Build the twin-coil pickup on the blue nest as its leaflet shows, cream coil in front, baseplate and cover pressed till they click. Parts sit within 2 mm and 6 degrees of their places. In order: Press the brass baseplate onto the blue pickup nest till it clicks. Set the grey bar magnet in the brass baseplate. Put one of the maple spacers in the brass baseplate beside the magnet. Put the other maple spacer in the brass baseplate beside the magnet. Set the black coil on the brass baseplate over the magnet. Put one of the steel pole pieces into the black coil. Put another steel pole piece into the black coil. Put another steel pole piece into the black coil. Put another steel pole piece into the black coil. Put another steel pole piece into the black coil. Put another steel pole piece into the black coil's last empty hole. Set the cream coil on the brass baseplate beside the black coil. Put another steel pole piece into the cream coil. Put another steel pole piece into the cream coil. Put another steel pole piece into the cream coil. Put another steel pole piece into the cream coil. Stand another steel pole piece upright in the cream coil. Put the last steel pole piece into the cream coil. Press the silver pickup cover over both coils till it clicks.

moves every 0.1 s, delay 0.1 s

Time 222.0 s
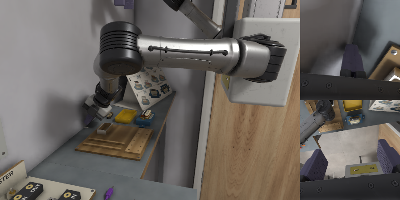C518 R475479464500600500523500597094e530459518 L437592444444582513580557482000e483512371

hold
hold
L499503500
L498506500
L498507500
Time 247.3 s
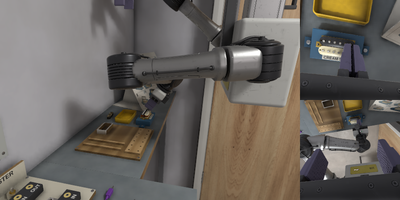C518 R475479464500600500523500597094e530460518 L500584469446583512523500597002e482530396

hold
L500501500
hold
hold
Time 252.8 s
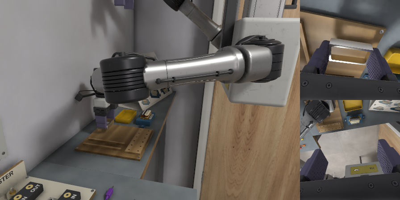C518 R475479464500600500523500597094e530459518 L459586434500600500521500598070e487526359

L540482530500501500500e494489518
L545493533
L547500534
L547500534
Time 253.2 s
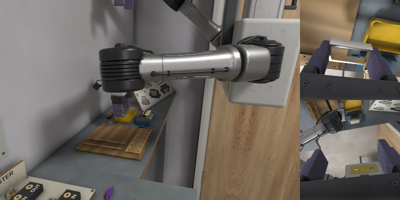C518 R475479464500600500523500597094e530460518 L475580446500600499522501598070e484522365

L546500535
L544501533500501499500
L535506526e497503529
L523511516
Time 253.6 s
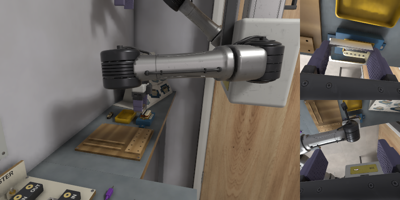C518 R475479464500600500523500597094e530460518 L494580460500600499523501597070e482524379

L510509507
L503504502
L500500500501500500500
hold
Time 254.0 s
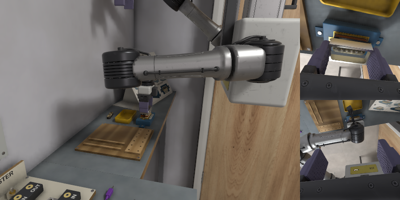C518 R475479464500600500523500597094e530460518 L498583463501600499523500597070e482526384

hold
L499501501
L499502501499500500500
L499503501
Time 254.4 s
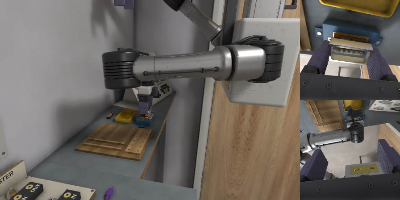C518 R475479464500600500523500597094e530460518 L498584463501600500523500597070e482526384

L500503500
L500504500
L500506500
L500507500
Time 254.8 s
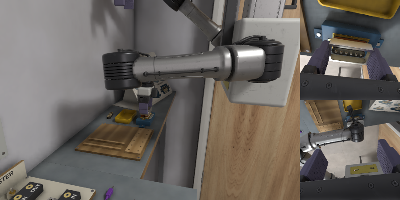C518 R475479464500600500523500597094e530460518 L498585463501600499523501597070e482527385

L500507500
L500506500
L500505500
L500503500
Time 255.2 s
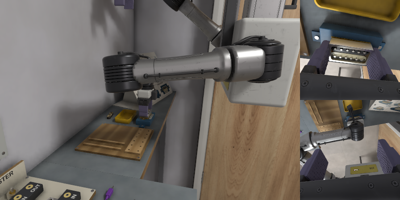C518 R475479464500600500523500597094e530460518 L498588464501600499523501597070e482528385

L500501500
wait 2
L500503500
L500505500
L500508500
L500511500
L500513500
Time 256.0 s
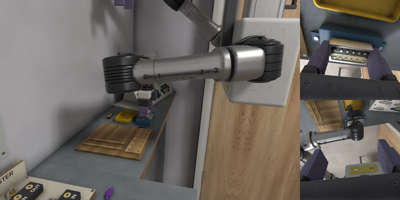C518 R475479464500600500523500597094e530460518 L498589463501600499523500597070e482529385

L500514500500500500500
L500516500
hold
hold
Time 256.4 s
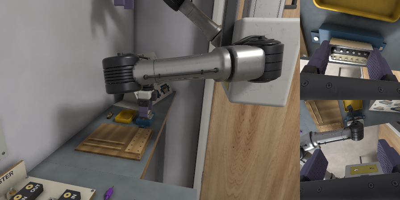C518 R475479464500600500523500597094e530460518 L498589463501600500523500597070e482529385

L500512500
L500507500
L500503500
L500500500
L500499500
L500498500
hold
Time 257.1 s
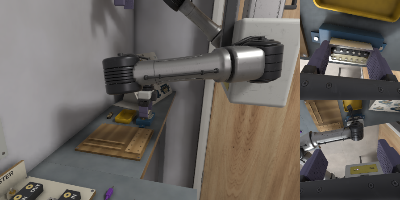C518 R475479464500600500523500597094e530460518 L498589463500600500523500597070e482529384

hold
L500498500500500500513
hold
hold
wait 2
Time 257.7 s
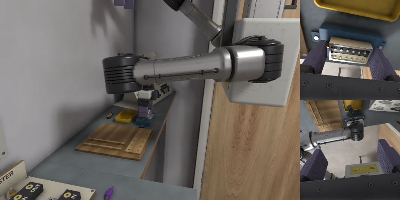C518 R475479464500600500523500597094e530460518 L498588463500600500523500597083e482529384

hold
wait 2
L500487500
L501473499500500500511
L507460493e498473493
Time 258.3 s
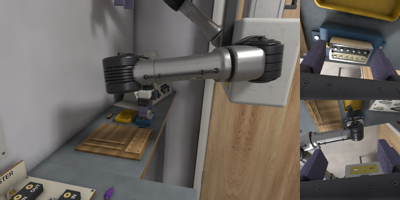C518 R475479464500600500523500597094e530460518 L498587463500600499523500597083e482528384

Re500501500 L514456486
L521455479
L525458476
L522468477
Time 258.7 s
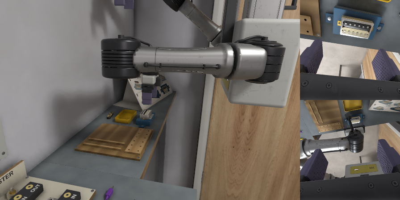C518 R475478464500600500523500597094e530460518 L503569458500600500523500597094e482516380

L518475483
L510486491
hold
hold
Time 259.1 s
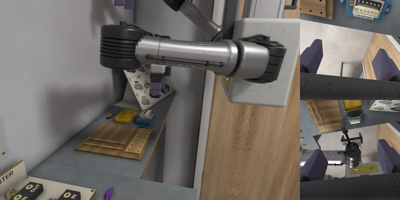C518 R475479464500600500523500597094e530460518 L510558451500600500523500597094e483510375

hold
hold
hold
L500500500
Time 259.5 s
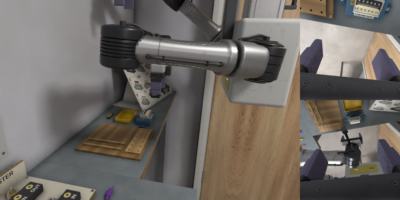C518 R475479464500600500523500597094e530460518 L510558451500600500523500597094e483510375

hold
hold
hold
hold
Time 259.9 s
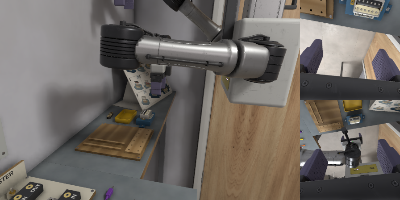C518 R475479464500600500523500597094e530460518 L510558451500600500523500597094e483510375

done
